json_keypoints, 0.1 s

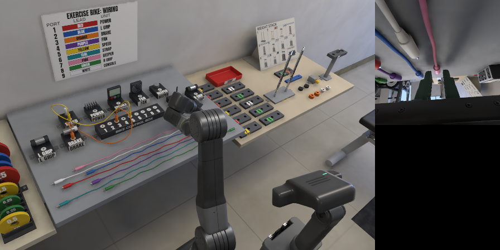R 565 -345 24, 0 -76 -64, 100 -1 0, 19. Base. Camera -215 483 974, 54 -50 -68, -60 -79 12
{"arm": {"points": [565.7, -253.0, 101.1, 545.6, -344.6, 23.7, 585.1, -344.9, 23.9]}, "base": [0.0, 0.0, 0.000]}

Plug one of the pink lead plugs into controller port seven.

{"arm": {"points": [566.1, -255.4, 95.3, 546.0, -347.1, 17.9, 585.5, -347.3, 18.0]}, "base": [-0.1, 0.0, 0.000]}
